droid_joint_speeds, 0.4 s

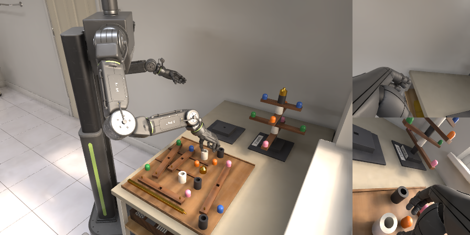R joints 3 44 -30 105 16 -54 41, 455 -262 74, -1 1 -100, 100 -1 -1, 38, tips 13 14 105, 20 65 106, 5 64 105, -8 34 52, -18 33 47. L joints -40 14 13 134 21 -36 76, 370 259 200, 61 -61 -51, -63 -76 15, 81, tips 13 10 103, 18 -89 104, 3 -90 105, -11 -90 102, -24 -88 86. Torso joints 877. Base. Camera 257 -1151 742, 5 87 -49, 100 -6 -1

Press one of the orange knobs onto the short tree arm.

[0.10, -0.05, -0.01, -0.24, 0.03, 0.11, -0.07, 0.53, 0.000, 0.000, 0.000, 0.000, -0.003, 0.000, 0.000, 0.000, 0.000, 0.000, 0.000, 0.009, -0.001, 0.001, 0.004, 0.00, 0.00, 0.00, 0.00, 0.00, 0.00, 0.00, 0.00, 0.000, 0.000, 0.000, 0.000, 0.000, 0.000, 0.000, 0.000, 0.000, 0.000, 0.000, 0.000, 0.000, 0.000, 0.000, 0.000, 0.000, 0.000, 0.000]
